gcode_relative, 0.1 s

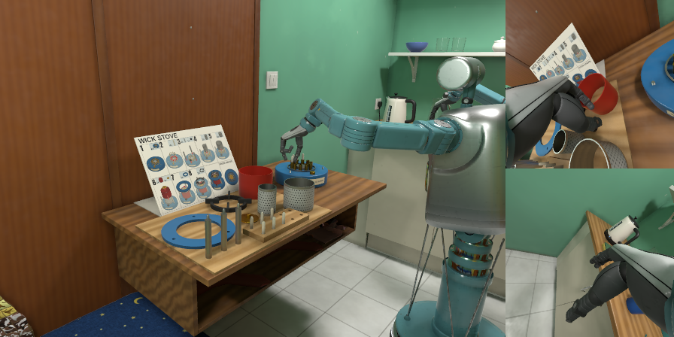R 424 -521 249, 0 0 -100, 88 -48 0, 96, tips 15 -12 123, 21 106 124, 4 106 125. L 547 454 173, 1 1 -100, -82 -57 -1, 11, tips 15 -28 125, 15 -65 126, 7 -44 74. Base. Camera -422 1443 538, 74 -61 -29, -63 -78 2

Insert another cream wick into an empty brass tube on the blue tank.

T2 G91 G1 X-15.3 Y17.8 Z-1.9 A-0.1 B-0.2 C0.9 S11.2
